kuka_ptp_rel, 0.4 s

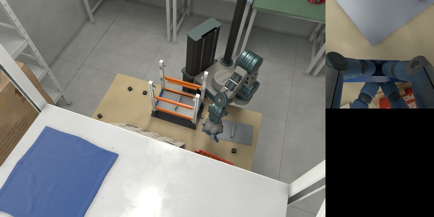R joints 7 79 8 137 -2 34 -39, 252 -287 98, 3 0 -100, 70 -71 2, 17, tips 0 -22 155, 18 0 157, 0 14 157, -13 0 154. Torso joints 588. Base. Camera 628 -901 1481, -43 31 -85, 63 78 -4

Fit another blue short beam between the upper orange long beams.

PTP_REL {A1 -6.02, A2 3.75, A3 -10.21, A4 1.06, A5 0.85, A6 9.02, A7 24.94}
GRIP(2.1)
SET_index({index_x -0.1, index_y 1.0, index_z -0.1})
SET_middle({middle_x 1.0, middle_y -0.1, middle_z -0.1})
SET_ring({ring_x 0.0, ring_y 1.0, ring_z 0.8})
SET_torso({t1 -1.2})
